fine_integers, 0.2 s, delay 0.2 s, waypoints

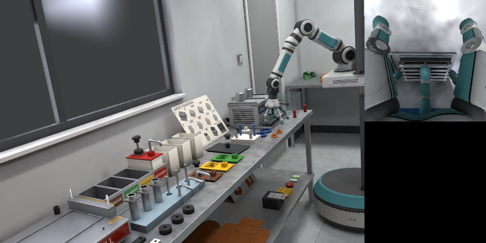R 461 370 46, 9 0 -100, 80 60 8, 112, tips 0 -106 138, 98 -32 140, 41 53 148, 11 -15 113, -62 -23 148. Base. Camera -349 2556 616, 57 -80 -21, -82 -55 -14
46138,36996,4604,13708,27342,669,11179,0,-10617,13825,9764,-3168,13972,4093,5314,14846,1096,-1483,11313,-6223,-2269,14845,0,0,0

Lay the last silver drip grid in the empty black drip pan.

46268,36998,4392,13713,27349,698,11426,0,-10369,14023,9773,-3163,13965,4741,6200,14792,1101,-1493,11312,-7206,-2668,14791,-1,-15,0
